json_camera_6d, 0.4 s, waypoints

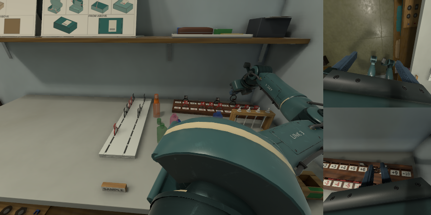R 394 -83 752, 0 26 97, 99 -16 4, 19. L -518 166 32, 0 87 49, 39 -45 80, 110. Base. Head -67 29. Camera 407, 0 -87 -49
{"right": {"position": [0.394, -0.083, 0.752], "rotation": [-0.164, -0.953, 0.254, 0.986, -0.159, 0.039], "gripper": 0.019}, "left": {"position": [-0.518, 0.166, 0.032], "rotation": [-0.920, -0.192, 0.342, 0.393, -0.449, 0.802], "gripper": 0.110}, "base": [0.000, 0.000, 0.000], "head": [-1.166, 0.509]}

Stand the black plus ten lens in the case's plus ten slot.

{"right": {"position": [0.488, -0.067, 0.769], "rotation": [-0.010, -0.962, 0.272, 0.988, -0.052, -0.147], "gripper": 0.016}, "left": {"position": [-0.518, 0.166, 0.032], "rotation": [-0.920, -0.192, 0.342, 0.393, -0.449, 0.803], "gripper": 0.110}, "base": [0.000, 0.000, 0.000], "head": [-1.158, 0.508]}
